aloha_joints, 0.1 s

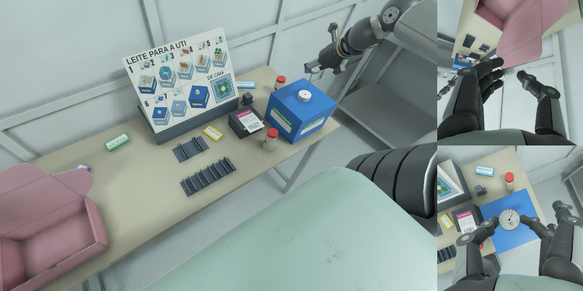R joints 117 99 -116 93 -58 -12 -172, 496 -687 306, 52 -20 -83, -32 -95 3, 34, tips 0 -28 145, 23 78 145, 0 24 146, -23 78 145. L joints 89 102 -79 109 -62 33 -32, 458 442 413, 44 -56 -70, 79 62 1, 24, tips 0 21 145, 23 -20 147, 0 -20 147, -23 -20 147. Torso joints 920. Base. Camera 111 -39 785, 48 -30 -82, -53 -85 0
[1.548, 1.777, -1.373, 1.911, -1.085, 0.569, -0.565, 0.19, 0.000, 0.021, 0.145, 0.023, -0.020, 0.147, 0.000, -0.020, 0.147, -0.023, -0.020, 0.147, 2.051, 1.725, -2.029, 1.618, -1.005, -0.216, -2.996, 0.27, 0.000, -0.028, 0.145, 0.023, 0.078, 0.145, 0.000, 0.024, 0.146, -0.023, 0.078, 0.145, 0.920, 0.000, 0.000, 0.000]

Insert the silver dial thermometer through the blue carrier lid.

[1.546, 1.774, -1.375, 1.908, -1.083, 0.568, -0.566, 0.19, 0.000, 0.022, 0.145, 0.023, -0.020, 0.147, 0.000, -0.020, 0.146, -0.023, -0.020, 0.147, 2.124, 1.737, -2.110, 1.616, -0.997, -0.226, -3.009, 0.15, 0.000, -0.015, 0.141, 0.023, 0.079, 0.144, 0.000, 0.004, 0.139, -0.023, 0.078, 0.145, 0.920, 0.000, 0.000, 0.000]
